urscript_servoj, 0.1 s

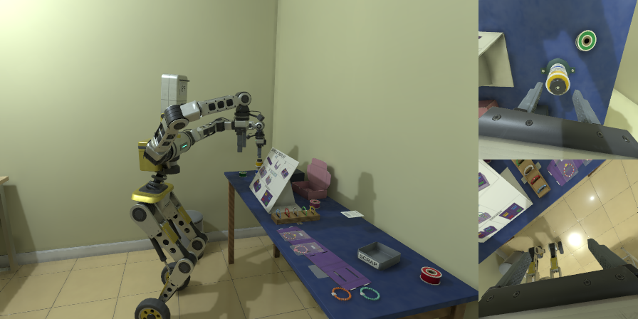R joints 141 34 -124 70 -52 103 -152, 475 -259 362, 0 0 -100, 0 -100 0, 110. L joints 118 57 -120 67 -74 90 -165, 499 453 173, 0 0 -100, -16 99 0, 58. Torso joints 331. Base. Camera 644 -1459 589, -14 96 -23, 99 15 1
servoj([2.4528, 0.5940, -2.1638, 1.2224, -0.9078, 1.7933, -2.6559]) # right
rq_move(0) # right
servoj([2.0518, 1.0011, -2.0968, 1.1732, -1.2982, 1.5649, -2.8761]) # left
rq_move(120) # left
set_torso([0.331])
set_base([0.000, 0.000, 0.0000])

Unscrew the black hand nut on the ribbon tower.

servoj([2.0042, 1.0015, -2.0940, 1.1712, -1.3043, 1.5215, -2.9123]) # left
